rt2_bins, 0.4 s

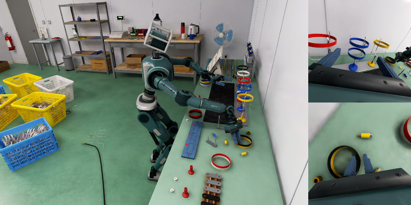R 558 -557 34, 28 -42 -87, -82 -57 1, 22. L 595 -21 212, 76 -64 -10, -65 -76 1, 110. Base. Camera 159 -1604 887, -10 88 -47, 100 8 -6

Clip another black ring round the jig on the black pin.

0 128 127 125 128 128 128 204 128 128 128 128 128 128 0 128 128 128
